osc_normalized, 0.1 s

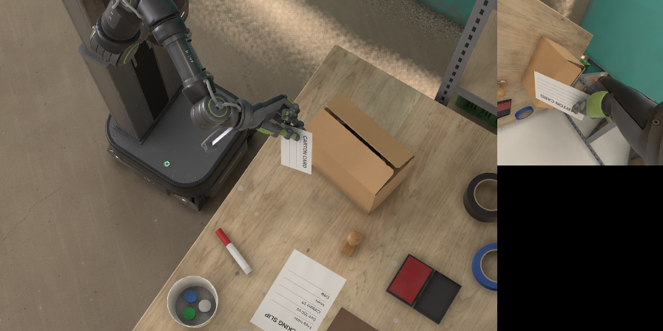R 562 -135 315, 95 5 -31, -20 87 -45, 0, tips 20 47 112, 26 61 112, 5 59 115, -12 46 64, -26 44 58. Camera 901 -708 2008, -21 25 -94, 83 56 -4

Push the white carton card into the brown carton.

[0.114, 0.088, 0.028, 0.097, 0.086, -0.108, 1.00, 0.000, 0.000, 0.000, 0.000, 0.000, 0.000, 0.000, 0.000, 0.000, 0.000, 0.000, 0.000, 0.000, 0.000, 0.000]
